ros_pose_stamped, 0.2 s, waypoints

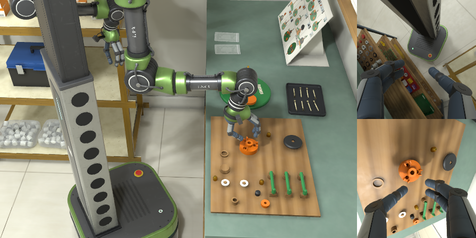R 381 -430 953, 35 -19 -92, 86 -32 40, 35, tips 0 -27 145, 12 26 146, -12 25 147. L 116 189 961, -9 -39 -92, -24 90 -36, 49, tips 0 34 146, 12 -32 146, -12 -33 147. Base. Camera -351 -1330 2118, 33 64 -69, 89 -46 -1
right_pose: {position: {x: 0.3808, y: -0.4301, z: 0.9530}, orientation: {x: 0.806, y: 0.555, z: 0.094, w: 0.183}}
right_gripper: {position: 0.0352}
right_thumb: {thumb_x: 0.0000, thumb_y: -0.0268, thumb_z: 0.1453}
right_index: {index_x: 0.0115, index_y: 0.0257, index_z: 0.1465}
right_middle: {middle_x: -0.0115, middle_y: 0.0253, middle_z: 0.1467}
left_pose: {position: {x: 0.1157, y: 0.1889, z: 0.9613}, orientation: {x: 0.111, y: -0.972, z: 0.193, w: 0.070}}
left_gripper: {position: 0.0492}
left_thumb: {thumb_x: 0.0000, thumb_y: 0.0337, thumb_z: 0.1456}
left_index: {index_x: 0.0115, index_y: -0.0324, index_z: 0.1462}
left_middle: {middle_x: -0.0115, middle_y: -0.0329, middle_z: 0.1467}
base: {forward: 0.0000, left: 0.0000, turn_left: 0.000}

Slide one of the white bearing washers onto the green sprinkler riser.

right_pose: {position: {x: 0.3454, y: -0.4878, z: 0.9372}, orientation: {x: 0.712, y: 0.692, z: 0.026, w: 0.114}}
right_gripper: {position: 0.0354}
right_thumb: {thumb_x: 0.0000, thumb_y: -0.0268, thumb_z: 0.1452}
right_index: {index_x: 0.0115, index_y: 0.0258, index_z: 0.1464}
right_middle: {middle_x: -0.0115, middle_y: 0.0259, middle_z: 0.1467}
left_pose: {position: {x: 0.1156, y: 0.1888, z: 0.9613}, orientation: {x: 0.111, y: -0.972, z: 0.193, w: 0.070}}
left_gripper: {position: 0.0498}
left_thumb: {thumb_x: 0.0000, thumb_y: 0.0340, thumb_z: 0.1456}
left_index: {index_x: 0.0115, index_y: -0.0327, index_z: 0.1462}
left_middle: {middle_x: -0.0115, middle_y: -0.0335, middle_z: 0.1467}
base: {forward: 0.0001, left: 0.0001, turn_left: 0.000}
